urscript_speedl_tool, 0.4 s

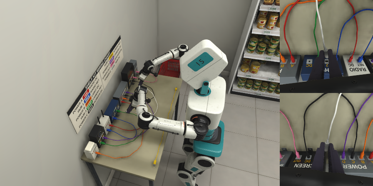R -80 1327 1379, -31 94 17, -48 0 -88, 11. L -172 1327 1090, -45 89 4, -9 0 -100, 11. Base. Camera 1431, -5 72 69, 100 6 0

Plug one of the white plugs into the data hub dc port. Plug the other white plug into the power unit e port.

speedl(in_tool([-0.069, 0.071, 0.105, -0.15, 0.00, -0.37]), a=5) # right
rq_move(255) # right
speedl(in_tool([-0.043, -0.145, 0.104, 0.22, 0.00, 0.41]), a=5) # left
rq_move(255) # left
set_base([0.000, 0.000, 0.000])
